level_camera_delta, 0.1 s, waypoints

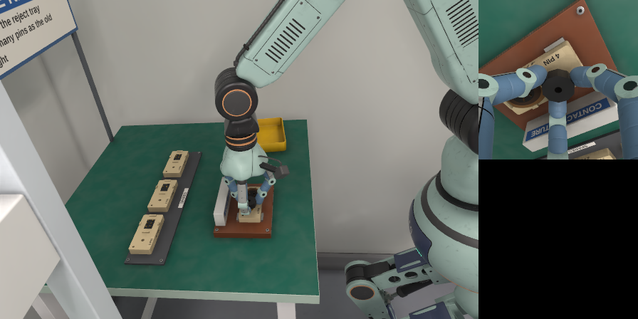R -34 525 584, 0 100 0, -93 0 -36, 23, tips 0 -20 146, 16 11 146, -17 9 146. Base. Camera 1376, -6 58 82, 99 10 0

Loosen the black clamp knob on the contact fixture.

R500500499500389500486t500514494i484488490m518491490 B500500500
